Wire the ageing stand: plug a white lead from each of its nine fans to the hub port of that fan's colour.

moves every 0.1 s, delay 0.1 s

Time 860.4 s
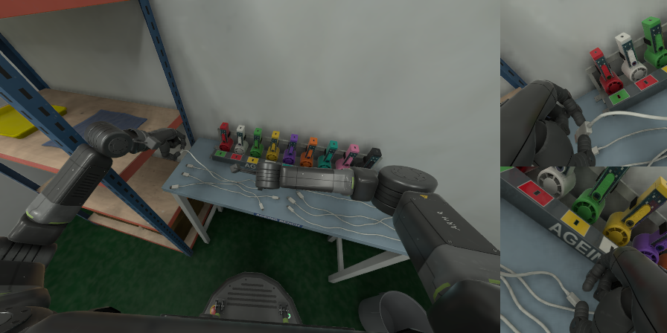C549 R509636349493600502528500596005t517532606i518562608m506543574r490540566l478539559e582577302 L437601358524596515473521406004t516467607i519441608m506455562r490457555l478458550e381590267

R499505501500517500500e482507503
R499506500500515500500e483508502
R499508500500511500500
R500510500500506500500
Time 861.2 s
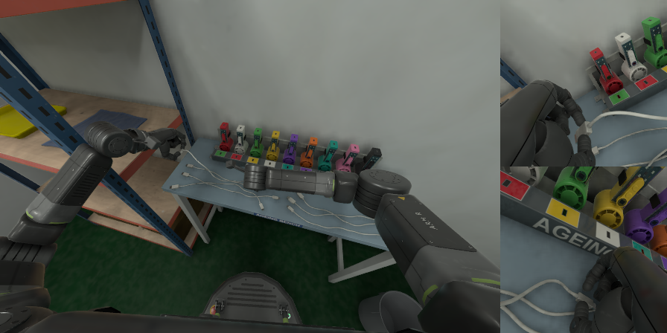C549 R509641350494600503549500587005t517532606i518562608m506543574r490540566l478539559e575581303 L437601358524596515473521406004t516467607i519441608m506455562r490457555l478458550e381590267

R503502503
R501504499
hold
R500501498
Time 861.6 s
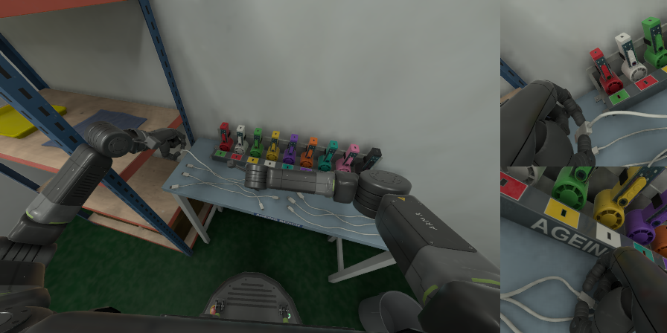C549 R510642351494600503549500587005t517532606i518562607m506543574r490540566l478539559e575581303 L437601358524596515473521406004t516467607i519441608m506455562r490457555l478458550e381590267

hold
Rt500504501i500496501
hold
Rt500504500i500496500
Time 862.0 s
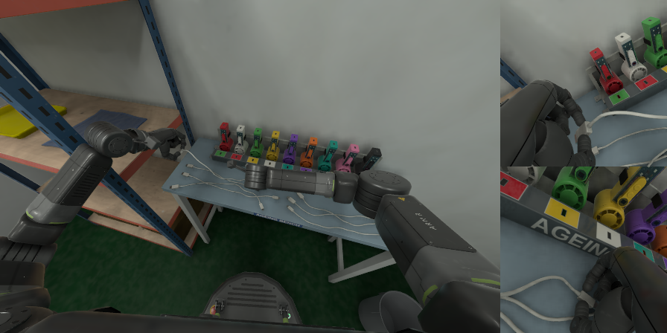C549 R510642351493600503549500587003t517534606i518560608m506543574r490540566l478539559e575581303 L437601358524596515473521406004t516467607i519441608m506455562r490457555l478458550e381590267

Rt500499500i500499500
Rt501506496i501493496m500500498r500500499l501500499
Rt502513493i503487493m500500497r500500497l501500497
Rt503518490i504483490m500500497
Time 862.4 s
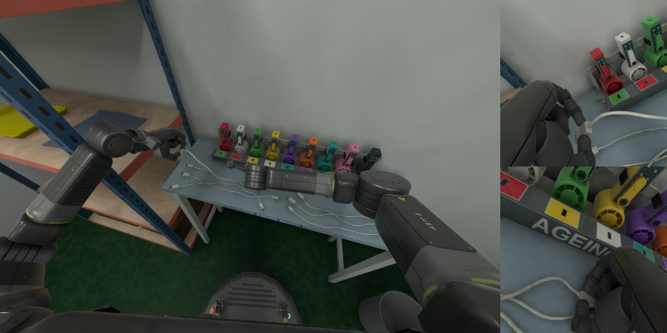C549 R510642351494600503549500587001t517535606i519558607m507543573r490540566l479539559e575581303 L437601358524596515473521406004t516467607i519441608m506455562r490457555l478458550e381590267

Rm500500497r500500497
R501498499t502518490m500500497r500500497l501500498
R502495499t503518489i503483489m500500497l501501498 L501498499
R503489497500497499500m500500497r500500497l501501498 L501502497500501502500
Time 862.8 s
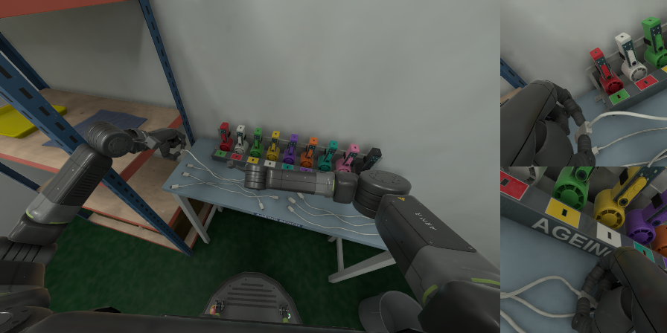C549 R510642351494600503549500587000t517537605i518557608m507544570r490540562l479539556e575581303 L437601358524596515473521406004t516467607i519441608m506455562r490457555l478458550e381590267

R504482494500493498500m500500497r500500497l500500498 L501510495500503504500
R506481490500489497500 L501518492500504506500
R509484486500487497500m500500497r500501497l500500498e518486499 L501523491500504506500
R512488482500486496500e522486497 L501524491500505507500
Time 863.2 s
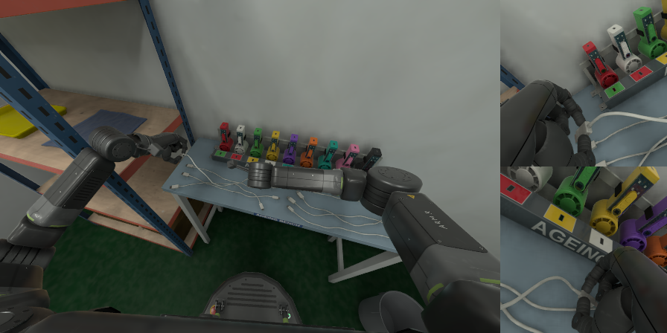C549 R511636348496600503539499592000t517537605i518557608m507544566r490540559l479540553e579578303 L437606356519597514468519407004t516467607i519441608m506455562r490457555l478458550e380591266

R513490479500485496500 L500525491499505507500
R514493477500484496500m500501498r499501499l500501499 L500525491499505507500
R515495476500483496500 L500526491499505507500
R516497474499483496500 L501526491500505507500
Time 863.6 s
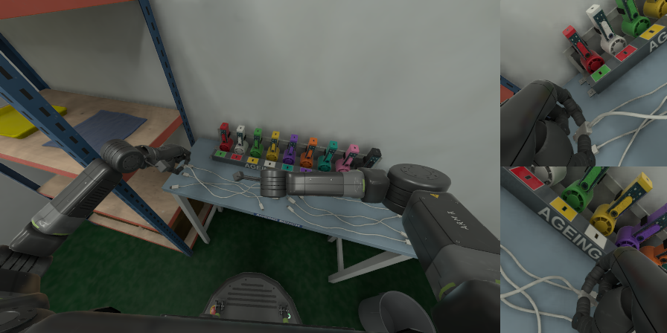C549 R517633340501600503519497598000t518537605i518557608m507544564r490541557l479541552e588574301 L436617353510599512460515409004t516467607i519441608m506455562r490457555l478458550e380592263

R517498473499482495500t502516491m500501499r500502499l500501499 L501527491500505508500
R518499472500482495500e526489488 L501526490500505508500
R518499472500482496500 L500526491499505507500
R514499478500486497500 L500521492499504506500
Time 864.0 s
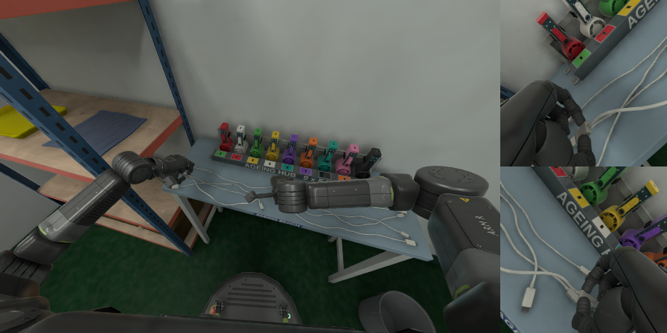C549 R523632329507600504494497600000t517537605i518557608m507545562r490543556l478542551e598571297 L436628349501599511453510412004t516467607i519441608m506455562r490457555l478458550e380593260

R507499488
L501502498500501501500
R500500500499500500500
hold
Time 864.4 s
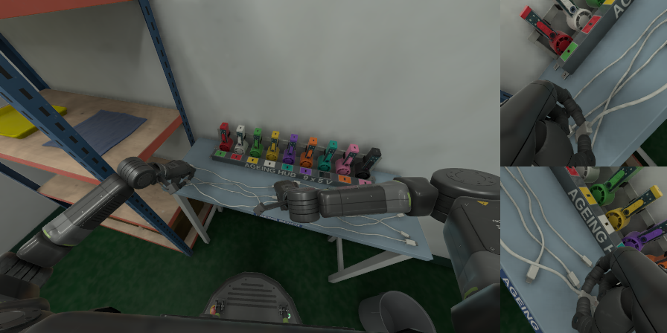C549 R526632325509599504484497599000t517537605i518557608m507545562r490543556l478542551e604569294 L435632348497599510450507414004t516467607i519441608m506455562r490457555l478458550e380594259

hold
hold
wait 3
R502507498501494496500t502515492i503484490 L501506500502502505500t502492496
R503514497502487492500t502512494i503486492 L501514500503504511500t502493497i501508495
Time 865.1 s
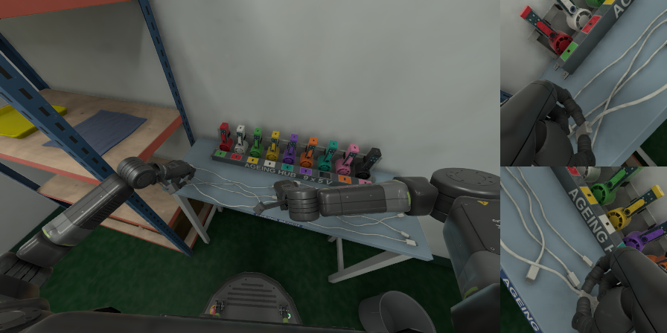C549 R526632325509600504484498599000t517537605i518557608m507545562r490543556l478542551e604569294 L435632348497599510450507414004t516467607i519441608m506455562r490457555l478458550e380594259

R503518497502484489500t502511495i503487493 L502518500503506513500t502494497i501507496
R502516498502485490500t502510495i502488493 L501516500503505512500i501506496
R501515498501488492500t501509496i502489494e495499504 L501513499502504509500t500495498
R500512498501490493500i502490494 L501510499502502507500
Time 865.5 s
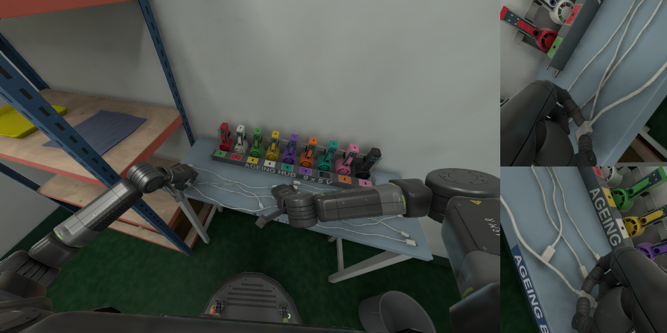C549 R527638325521597509466498594000t518537605i518557608m507545562r490543556l478542551e602569294 L435639349483597515444502418005t517467607i518441608m506455562r490457555l478458550e382597260

R500506499504494489500t501508496 L501505499506501510500i501505497l500500501
R500502499507498485500 L501502499510501514500t502495497i501504498m500500501r500500501
R500501499509500482500i502491495 L501501499512500517500t502494497i501505498
R500500499509500481500t501508496 L501501499512500517500t502493497i501506498
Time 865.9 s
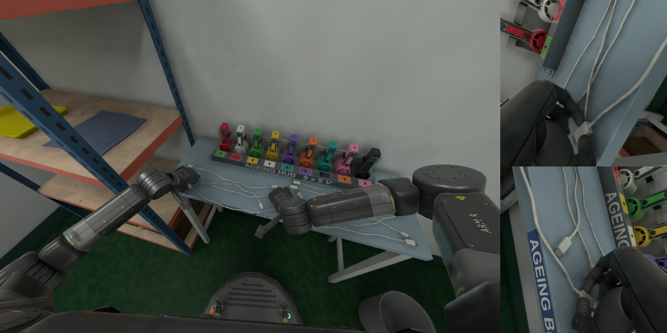C549 R527641325534593517457499590000t518537605i518557608m507545562r490543556l478542551e597570298 L435641349470593523441501419005t516467607i519441607m506455562r490457556l478458551e384599260

R500500499509500480500e464506516 L501501499512499517500t501492497i501507498r500500499
R500500499509501480500 L500501499512499518500t501491496i501508497
R500501499509501480500i501492496 L500501499512500518500t501490495
R500501499508501481500 L500501499512500517500i501509496m500500499
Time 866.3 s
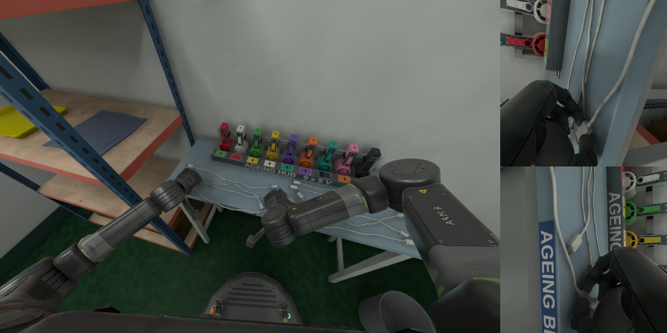C549 R528640325556578527457499590000t518536605i519557608m507545562r490543556l478542551e584572304 L435640349450578537442501419005t517467607i519441607m506455563r490457556l478458551e388604258

R500500499509500481500 L500501499512500517500
R501501499509500480500e463504507 L501500500512499517500
R500502498508500480500e445484514 L501500500512499517500
R501501499508501482500e432468516 L501500499512500517500
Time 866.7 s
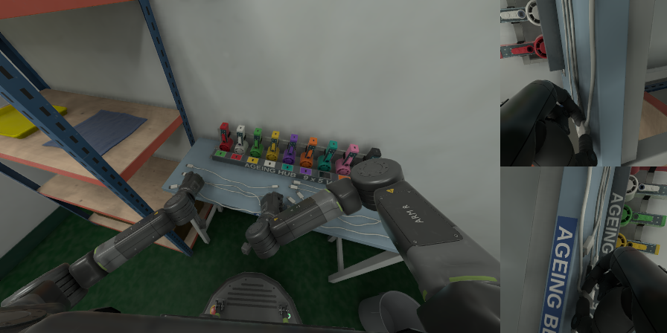C549 R528640325574557536457500590000t518536605i518557607m507545562r490543556l478542551e571576307 L434640350434557548441501419005t517467607i518441608m506455562r490457556l478458551e392609256

R502500500506501488500e448474510 L501500499508500511500t501491496i502508496
Lt501490496
L501499500500500501500t501491496
Lt500494498i500505498
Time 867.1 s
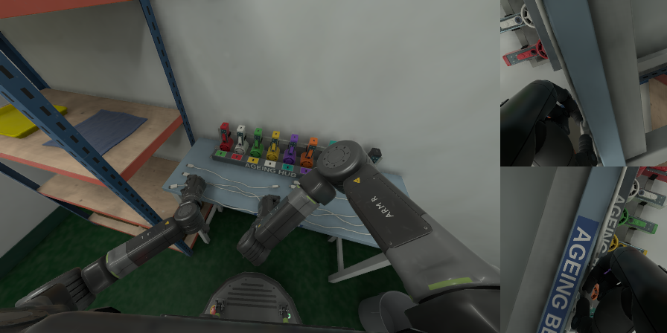C549 R529639325582541539457499590000t518536605i518557607m507545562r490543556l478542551e553566311 L434639349426541554442501419005t517467607i519441608m506455562r490457556l478458551e396612255

R503501500500500499500 Lt501495498i500504498m500500501
Lr500500501
R502503500501500497500e491500500 Ll501501501
R502504500502501495500e478497499 Lm500500501r500501501
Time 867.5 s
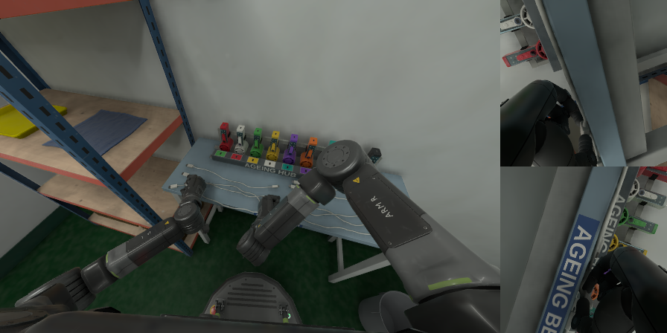C549 R529639325582541540457500590000t518536605i518557607m507545562r490543556l478542551e552566311 L434639349426541554442500419005t517467607i518441608m506455563r490457556l478458551e395612255

R502504500503501494500e476495499
Re484498498
hold
hold
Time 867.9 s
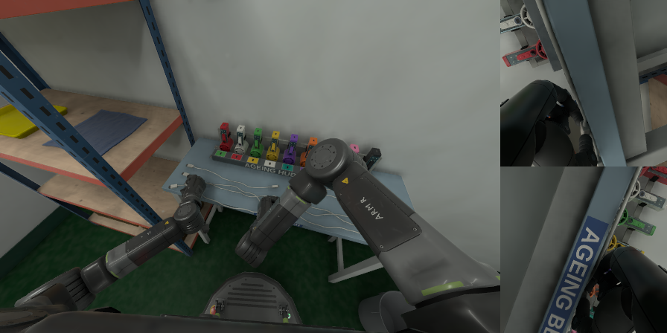C549 R529639326585534540457499590000t517536605i518557607m507545562r490543556l478542551e545565311 L434639349426541554442500419005t517467607i518441608m506455564r490458557l478459552e396612255

hold
R503496500496500506500t501511495i502490495e516498502 L501494501497500496500t501494497i501506498
R502490500493501513500t501512494i502489494e533491505 L500488501494499491500r500499499l500499499
R502485501493503517500e537487504 L500483501492499487500t501493497m500500499
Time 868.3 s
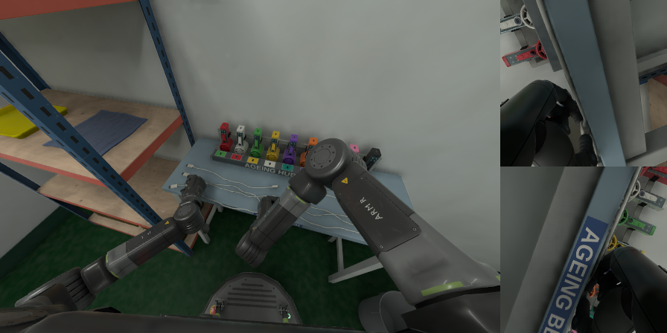C549 R529639325584537540457500590000t517536605i518557607m507545562r490543556l478542551e547564311 L434639349427543553442500419005t517467607i519441608m506455564r490458557l478459552e395611255

R499484502494504518500t502512494 L501484501491498487500i501506497
R497483502494506518500 L500484501491497486500
R496484501494507518500 L500486500490497486500
R495484501495507518500 L499484500491497485500
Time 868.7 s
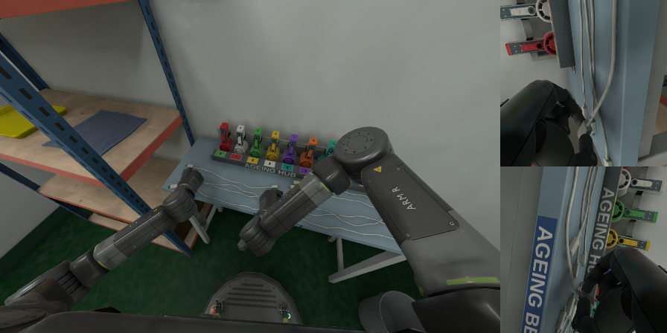C549 R527634325574560531462499593000t517537605i518557608m507545562r490543556l478542551e560558312 L434633349435561545444501417005t518467607i519441608m506455563r490457556l478458551e392608258

R495485502495507518500 L500484500490496485500
R495485502494507518500e524490496 L501484500490496484500
R496485502494507517500e522484497 L501484499490497485500
R496484501495507517500e521485496 L500484500491497485500
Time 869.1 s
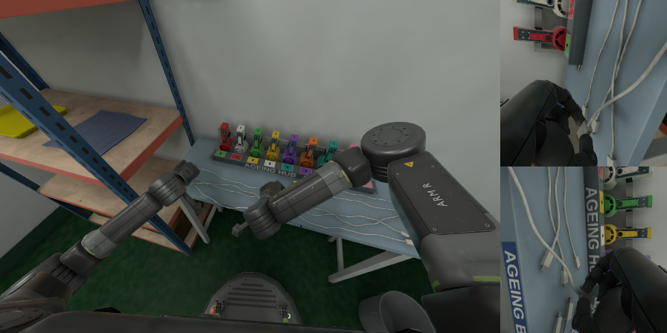C549 R525629326559579519472498596000t517537605i518557608m507545562r490543556l478542551e571554311 L434628349448579532448501414005t518467607i519441608m506455563r490457556l478458551e391605261

R496486501495507516500e522490495 L500486499491497486500
R498490500497505511500e516497495 L500491500494498491500
Re507500498 L501496499
R500499499500500501500
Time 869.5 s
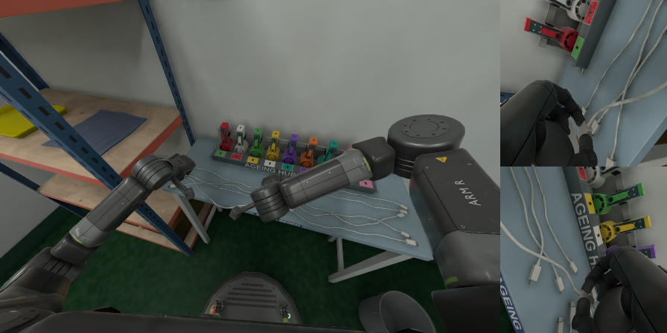C549 R522624326543590509481500598000t517537605i518557608m507545562r490543556l478542551e579550309 L435624348463590521452500413005t518467607i519441608m506455563r490457556l478458551e389603264

hold
hold
hold
hold
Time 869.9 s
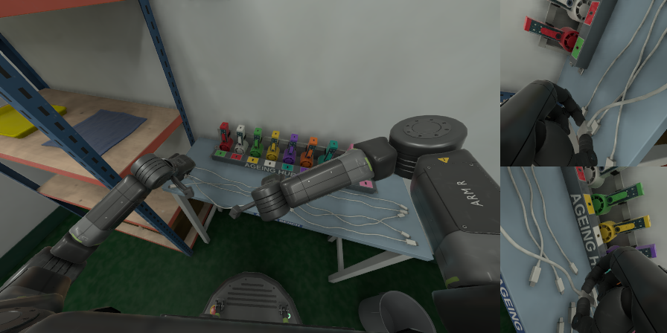C549 R522624326542590509481500598000t517537605i518557608m507545562r490543556l478542551e579550309 L435623348463591521452500413005t518467607i519441608m506455563r490457556l478458551e389603264

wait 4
R507513497499497504500t502514492i503487492 L501513499502502503500t501492496i501507497
R513527496498495507500t503517490i504484490 L501527499504505506500t501491495i501508496
R516535495497494509500 L501536498504506507500t501489494i501509495
R514532495497493509500i504483490e528514486 L501533499505506507500t501490495
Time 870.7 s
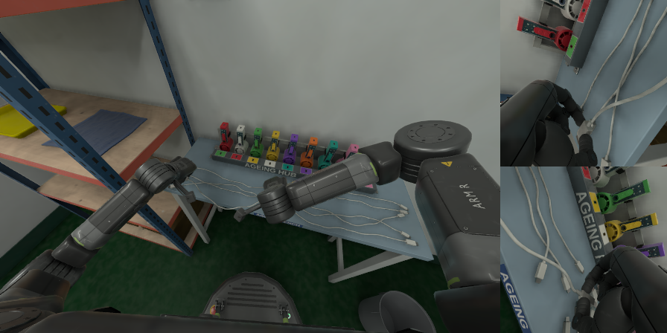C549 R524629325538592508478500597000t517537605i518557608m507545562r490543556l478542551e584553307 L435629349460589524449500414005t518467607i519441608m506455563r490457556l478458551e389604262

R510526496498494508500e523510488 L501526499504506506500
R506519498499495506500t502512493i503487492e515508491 L500518499504505506500t501493497i501506497
R503511499501497498500t501504498i501495498e498506500 L500510499504503506500t500497499i500502499
R501504499504499489500t500499500i500501500e480502510 L501503499505501507500t500501500i500499500
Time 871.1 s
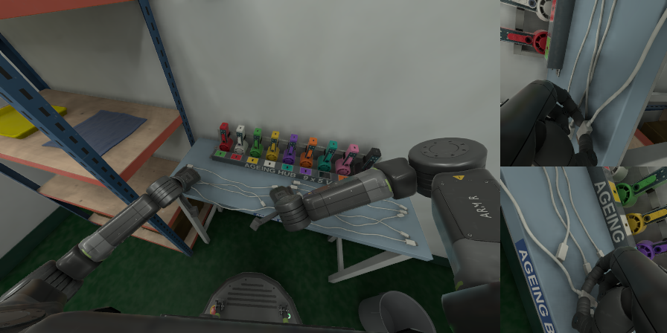C549 R527641324527596508470500595000t517537605i518557608m507545562r490543556l478542551e593558303 L434640349455583532442500418005t518467607i518441608m506455563r490457556l478458551e389606257

R500501499505500483500t500499500e468503514 L501503499505500507500t500501500
R500501500506500482500t500499500i500502500 L501502499505499507500t500502500i500498500
R500501500506500482500 L501502499504499507500
R500501500506500482500 L501502499504500508500
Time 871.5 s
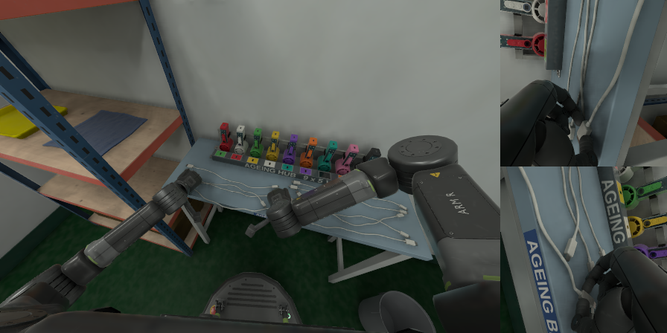C549 R528641325544589515469500595002t517535605i518558607m507545562r490543556l478542551e584560307 L434640349448576538442501419006t517469607i518440607m506455563r490457556l478458551e391608256

R500500500505501481500e468513507 L501502499505500508500i499498502
R500501500505501481500t500501499e472517504 L501502499505500508500
R500501500506500482500i499501502 L501502499505500507500
R501501499506500483500 L501502500504500507500i499497502
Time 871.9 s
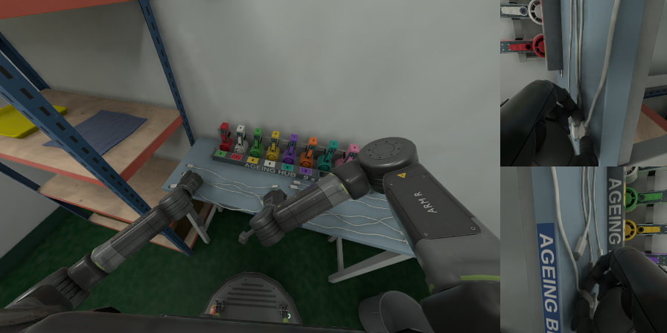C549 R529641325564574521469500595002t517535605i519559607m507545562r490543556l478542551e571564310 L434640349440567544441501419008t517469607i518440607m506455563r490457556l478458551e393610255

R501500500504500488500 L501502500502499505500
hold
hold
Rt500502500i500497499m500498512r500497510l501497509 Lt500497499i500501501m500502511r500503510l501503509
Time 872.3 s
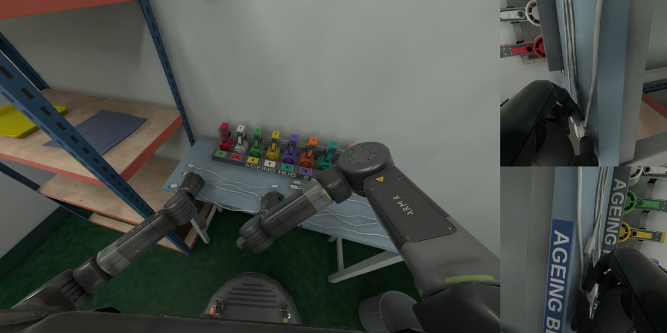C549 R529640325575562525468500595002t517535605i518560608m507545562r490543556l478542551e564567311 L434640349436561546442500419008t517470607i518439608m506455563r490457556l478458551e395611254

Rt501509497i502490495m500498509r500498508l501498507 Lt500494499i500504500
Rt502515493i503485491m500499505r500499504l501499503
Rt503517491i504484490m500500497r500500497l500500498 Lt501497498i501503498l500500502
Ri503484490r500500497l501500498 Lt502490494i502510495m500499498r500500498l500499498
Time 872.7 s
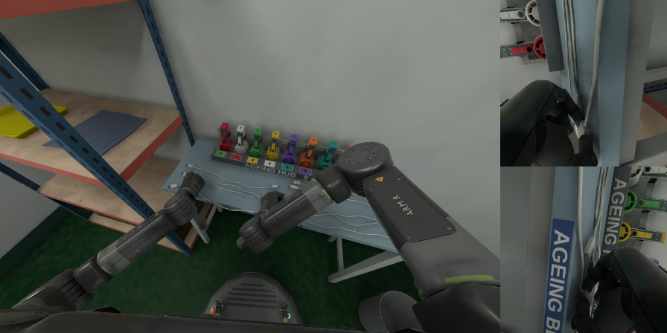C549 R529640325575562525469500595000t517537605i519558607m507543571r490541563l479540557e564567310 L434640349436561546442501419004t517467607i518440608m506457573r490460566l479461559e394611254

Rm500500497r500500497l500501498 Lt502483490i503515491m500500497r500500497l501500497
Rt502515492m500500497r500501497l501501498 Lt502481489i503517490m500500497l501500497
Rm500500497 Li503517490m500500497r500500497l501499497
Rm500500497r500501497l500501498 L500502499m500500497r500500497l501500498
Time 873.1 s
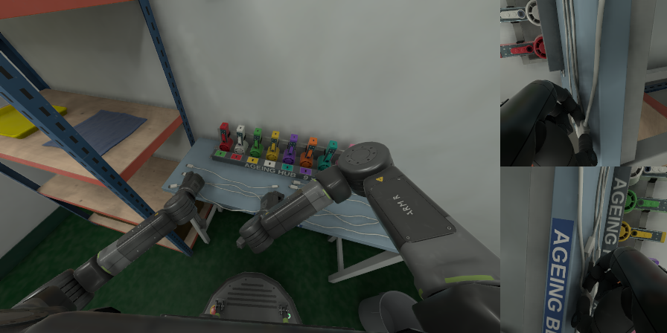C549 R529640325575562525469500595000t518538604i519558607m507543567r490541559l479540554e564567310 L434640349436561546442501419003t517467606i519440607m506457571r490460563l479461557e395611254

R500496500499500502500 L500498499498500498500m500500497l500500498
R500490500498501505500 L500493500497500496500m500500497r500500497l500500498
R498484501498503509500m500501499r499501499l500501499 L499487500495499493500
R497482501497505511500 L500482501494497491500m500500497r500499497l500499498
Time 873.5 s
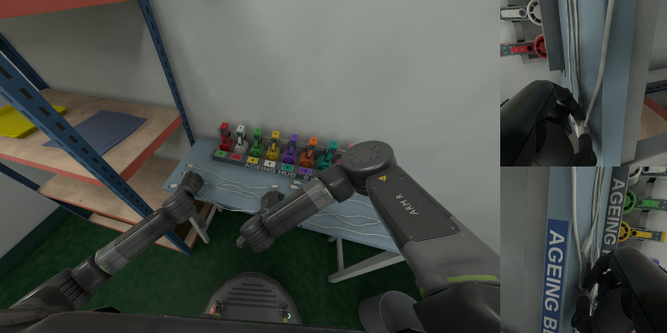C549 R529639325573564524469500595000t518538604i519558608m507543564r490542557l478541552e566566310 L434639349438564545442501419003t517466606i520441608m507457567r490460560l479460554e394611254

R495480502497506513500 L500480500492496489500
R495481501497507514500 L500479500492496487500
R494480502497507516500 L500478500492496487500m500499498r500499498l500499498
R494480502497508516500 L500480500491495487500e496491513
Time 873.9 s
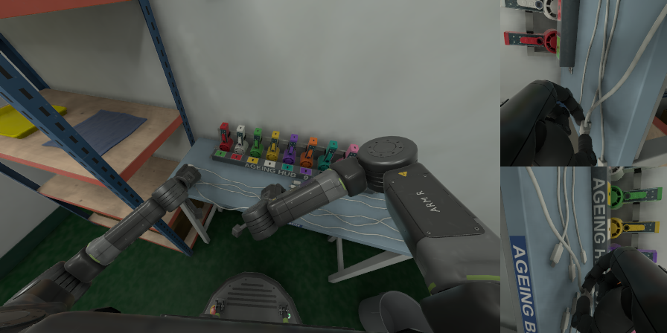C549 R526632325562577516476499597000t518538604i519558608m507544563r489543556l478542551e572562310 L434632349446576536446501416003t517466606i520441608m507457565r490459558l479459553e392608258

R494479502497508516500 L501479500491495486500
R494481502497508515500 L500480500492495487500m500499499r499498499
R496488501498505510500 L501486500495497491500
hold
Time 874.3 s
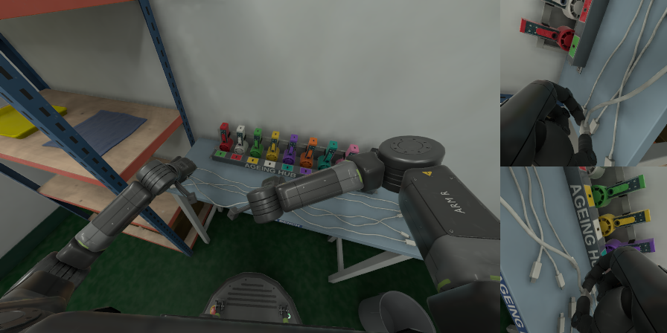C549 R523625326545589506487500599000t518538604i519558608m507544563r489543556l478542551e580560308 L434625349460589523451501413004t517466606i520441608m507455563r490458556l478459551e391605263

hold
L500499499
R501499499
hold
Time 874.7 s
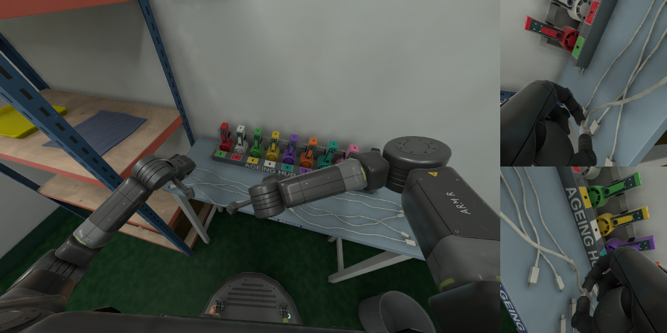C549 R522624326542591505489500599000t518538604i519558608m507544563r489543556l478542551e581560308 L435624349463590521452501412004t517466606i520441608m506455562r490457556l478459551e391605263

hold
hold
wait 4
R490491510503502507500e499496501 L501488500499499496500
R479483522506503513500e497494502 L501478501499499493500
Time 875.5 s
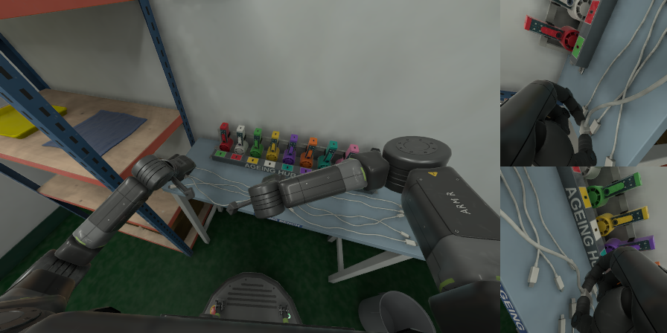C549 R522624326542591505489500599000t518538604i519558608m507544563r489543556l478542551e581560308 L434624348463591521452501412004t517466606i520441608m506455562r490457556l478459551e391605263

R472478529508504517500e496495502 L501472503499498491500
R472478529509505517500e495498502 L501476503499498492500
R473478529509505517500e494500502 L501479503499498491500
R473478528509505517500e494502502 L501483503499498491500
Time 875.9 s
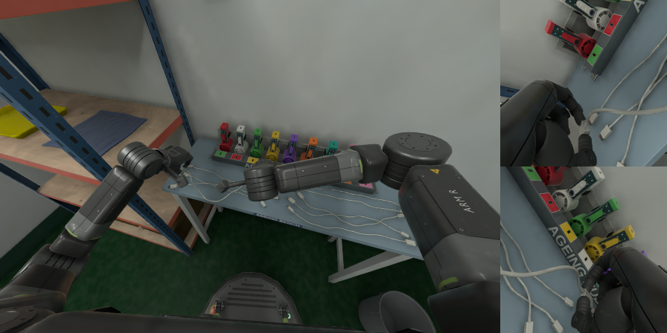C549 R510616338521597513497487599000t518538604i519558608m507544563r489543556l478542551e579559308 L435614350473595519455505411004t517466606i520441608m506455562r490457556l478459551e390603266

R473478528509505517500e493503502 L500486504499498491500
R472478529509505518500e491503502 L501488504500498491500
R473479529509504517500e488502503 L501490504500498490500
R473479528509504517500 L501490504499497490500
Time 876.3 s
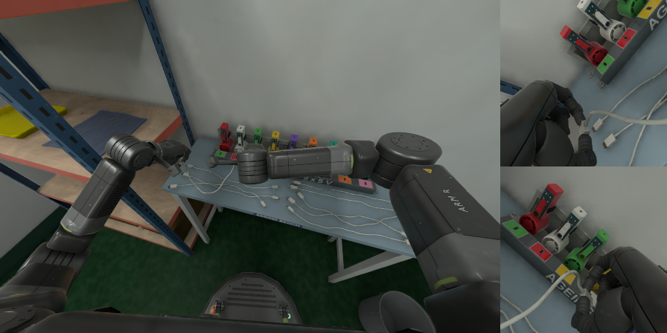C549 R497607350499597524508477597000t518538604i519558608m507544563r489543556l478542551e576559309 L435609351486597517458510410004t517466606i520441608m506455562r490457556l478459551e391602268

R474479529509505517500 L501490505499497491500
R475482530508505517500 L501491505499498491500
R475484533509505517500e482507502 L501492505500498491500
R475487535509505517500e479507502 L501493504500498491500
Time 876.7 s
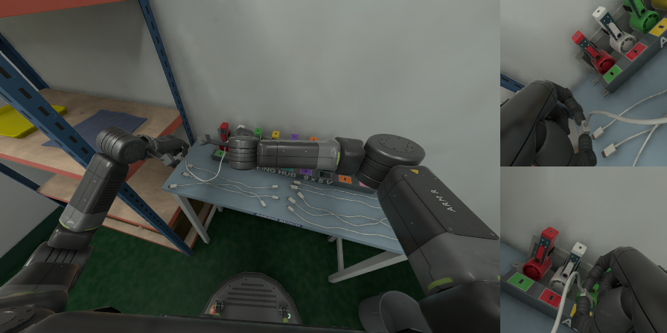C549 R486599363479591535521469593000t518538604i519558608m507544563r489543556l478542551e570561310 L436606354498599515463514408004t517466606i520441608m506455562r490457556l478459551e392602269

R475489538509505517500 L502493504500498491500
R476492539509505517500 L501493505499498491500
R478495541509505517500 L501493505499498490500
R480497541509504517500e472512498 L501492505499498490500
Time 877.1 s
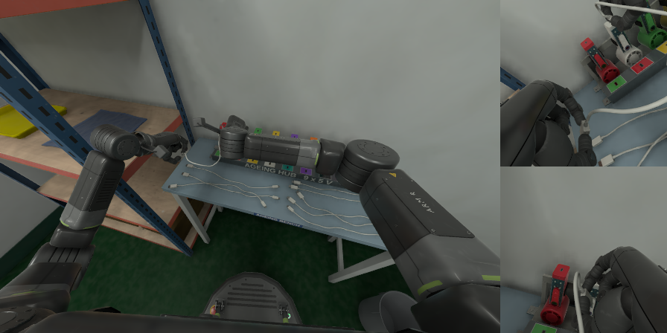C549 R475595379462580547535465587000t518538604i519558608m507544563r489543556l478542551e561565311 L436604356510598515468517407004t517466606i520441608m506455562r490457556l478459551e393603269

R482499540509504516500e470510497 L501492504499498490500
R486500538509504515500e469509497 L502493504500498491500
R492505535507504514500 L501496502
R497507532506504512500 L501498500500499498500
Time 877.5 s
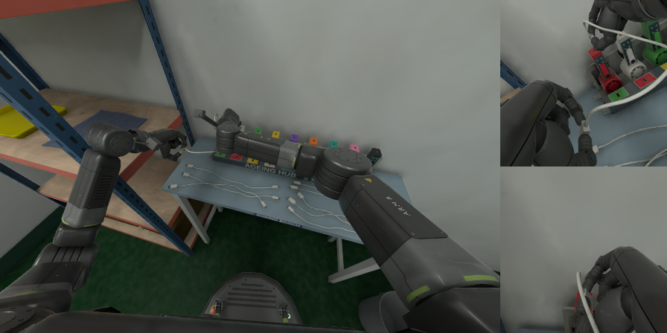C549 R467595396449564558547465581000t518538604i519558608m507544563r489543556l478542551e550570309 L437601358523596514473521406004t517466606i520441608m506455562r490457556l478459551e395604269

R501510523504503509500
R503510514503502505500 L501498499
R504506506
hold
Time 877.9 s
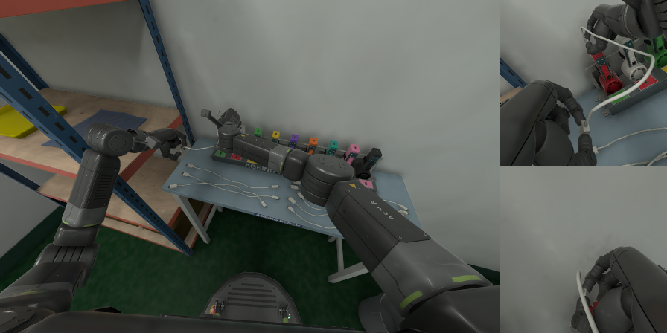C549 R467599405445556562554467577000t518538604i519558608m507544563r489543556l478542551e542573307 L437601358524596514474521406004t517466606i520441608m506455562r490457556l478459551e395605269

hold
hold
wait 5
R501502500501499499500
R502505501
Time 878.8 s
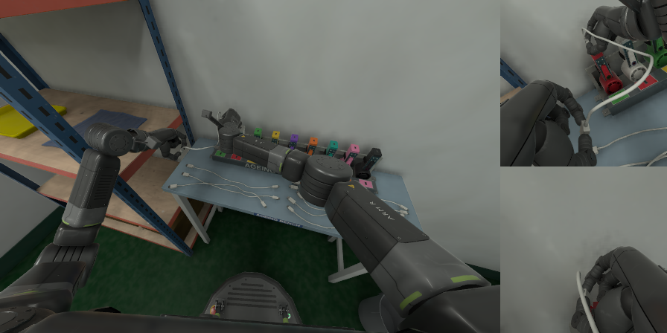C549 R467599406445556563554466577000t518538604i519558608m507544563r489543556l478542551e541573307 L437601358524596514473521406004t517466606i520441608m506455562r490457556l478459551e395604269

R502507500500499499500
R501504499
R500502498
R499500497
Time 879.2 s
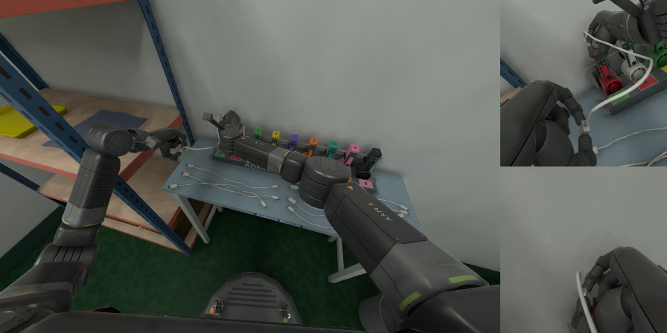C549 R467602406445556562552465578000t518538604i519558608m507544563r489543556l478542551e541574307 L437601358524596514473521406004t517466606i520441608m506455562r490457556l478459551e395604269

R500500496
R500500496498500499500
R502500497495500498500
R503500499491501498500
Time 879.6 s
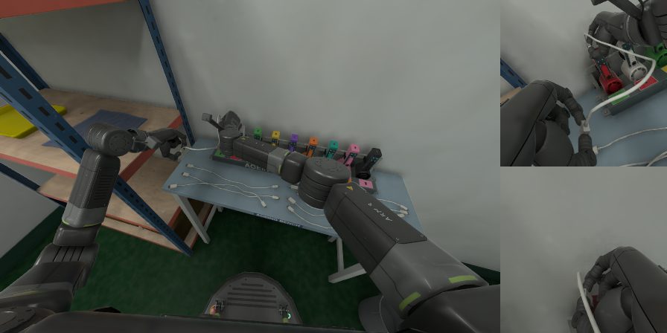C549 R467602405446558561552466578000t518538604i519558608m507544563r489543556l478542551e541575307 L437601358524596514473521406004t517466606i520441608m506455562r490457556l478459551e395605269

R505501500489501497500
R505501500489501496500
R507503500490501494500
R508504499491501493500e494488502
